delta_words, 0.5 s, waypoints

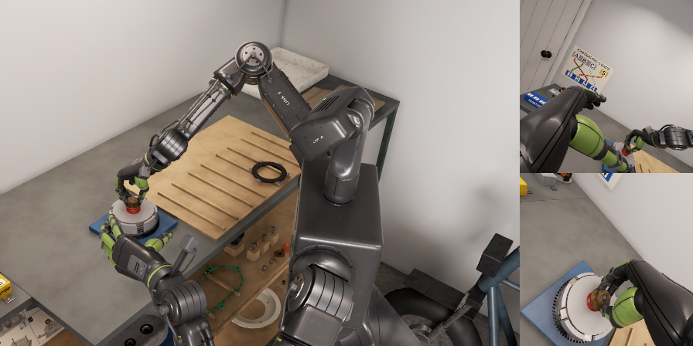R -249 1004 1246, 0 100 0, -94 0 35, 15, tips 7 33 123, 25 62 124, 6 63 124, -11 43 56, -22 42 51. L -171 803 904, -5 24 97, 97 24 -1, 96, tips 15 12 123, 21 -106 124, 4 -106 125, -13 -107 122, -28 -104 102. Base. Camera 1107, 5 58 81, 100 -9 0

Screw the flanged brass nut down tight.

R left 2 cw 27 close 14t522537480i496484494m500486494r500500500l500500500 L left 1 near 1 B500500500
